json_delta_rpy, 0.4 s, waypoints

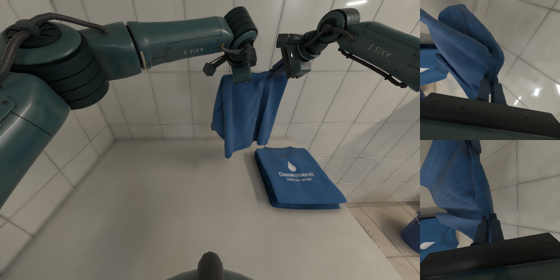R 691 -222 1257, 70 32 -64, 61 18 77, 7. L 654 -98 1256, 78 -20 -59, 62 17 76, 6. Base. Head 0 36. Camera 117 0 1382, 81 0 -59, 0 -100 0

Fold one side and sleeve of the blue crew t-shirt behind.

{"right": {"position": {"x": 0.1, "y": 0.1, "z": 8.1}, "rotation": {"roll": 0.0, "pitch": -0.1, "yaw": 0.0}, "grip": 0.07}, "left": {"position": {"x": -0.1, "y": -0.2, "z": 8.0}, "rotation": {"roll": -0.1, "pitch": -0.1, "yaw": 0.1}, "grip": 0.04}, "base": {"forward": -0.2, "left": 0.0, "turn_left": 0.0}, "head": {"pan": 0.1, "tilt": 0.0}}
